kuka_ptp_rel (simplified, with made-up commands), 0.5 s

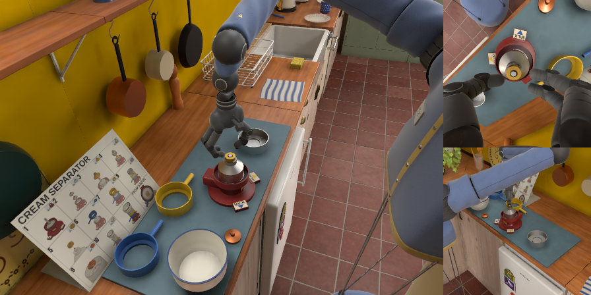R joints 110 29 -113 119 -71 9 133, 651 -88 1121, 0 0 -100, 72 69 0, 43, tips 0 -35 160, 15 31 162, -15 32 162. Torso joints 849. Base. Camera 383 686 1819, 27 -72 -64, -95 -31 -5

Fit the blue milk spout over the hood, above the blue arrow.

PTP_REL {A1 -1.36, A2 -10.39, A3 1.12, A4 -11.44, A5 0.57, A6 3.00, A7 -1.61}
GRIP(134.9)
SET_thumb({thumb_x 0.0, thumb_y -41.0, thumb_z 12.9})
SET_index({index_x 0.0, index_y 40.1, index_z 9.6})
SET_middle({middle_x 0.0, middle_y 39.9, middle_z 9.5})
SET_base({forward 0.0, left -0.1, turn_left 0.00})
